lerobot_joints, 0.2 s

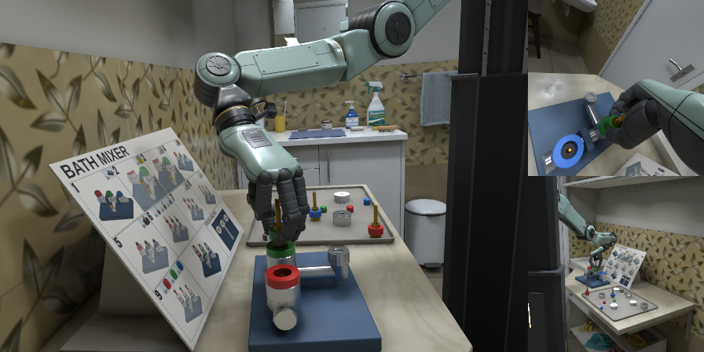R joints 28 48 37 36 -92 -102, 681 -193 125, 0 0 -100, 30 95 0, 23, tips 20 35 148, 31 78 150, 8 77 149, -14 51 67. Torso joints 753. Base. Camera 1104 140 337, -75 -62 -23, -63 78 -7
{"j1.pos": 28.5, "j2.pos": 47.8, "j3.pos": 36.9, "j4.pos": 36.3, "j5.pos": -92.3, "j6.pos": -101.8, "grip.pos": 20, "thumb_x.pos": 19.8, "thumb_y.pos": 34.9, "thumb_z.pos": 148.4, "index_x.pos": 30.7, "index_y.pos": 77.9, "index_z.pos": 149.9, "middle_x.pos": 7.7, "middle_y.pos": 76.9, "middle_z.pos": 149.3, "ring_x.pos": -13.6, "ring_y.pos": 51.2, "ring_z.pos": 67.3, "t1.pos": 753.3, "forward.pos": 0.0, "left.pos": 0.0, "turn_left.pos": 0.0}

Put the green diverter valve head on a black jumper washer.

{"j1.pos": 28.4, "j2.pos": 48.4, "j3.pos": 35.2, "j4.pos": 36.3, "j5.pos": -91.2, "j6.pos": -102.4, "grip.pos": 7, "thumb_x.pos": 21.5, "thumb_y.pos": 45.1, "thumb_z.pos": 146.2, "index_x.pos": 29.8, "index_y.pos": 71.1, "index_z.pos": 148.1, "middle_x.pos": 8.1, "middle_y.pos": 73.0, "middle_z.pos": 147.8, "ring_x.pos": -13.6, "ring_y.pos": 51.3, "ring_z.pos": 67.2, "t1.pos": 753.3, "forward.pos": 0.0, "left.pos": 0.0, "turn_left.pos": 0.0}
